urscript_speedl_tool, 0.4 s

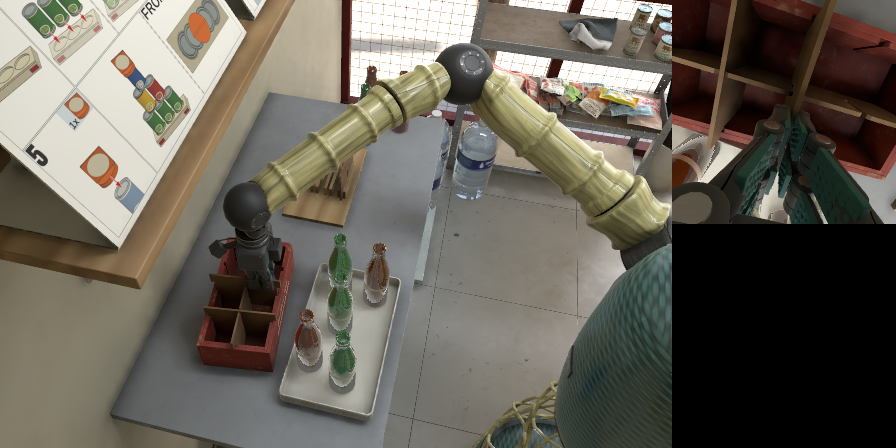R -152 1034 696, 1 100 0, 11 0 99, 3. Camera 1167, 0 77 63, 100 0 0

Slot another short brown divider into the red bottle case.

speedl(in_tool([0.000, 0.000, 0.061, 0.00, 0.00, 0.00]), a=5)
rq_move(255)
